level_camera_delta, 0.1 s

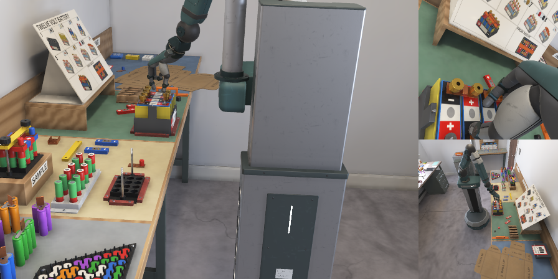R -158 456 1596, 0 100 0, -80 0 60, 17, tips 15 24 124, 15 69 125, 6 43 74. Base. Camera 1431, 1 37 93, 100 -4 0

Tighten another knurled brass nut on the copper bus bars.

R457504480500491500501t500500500i500500500m500500499 B500500500
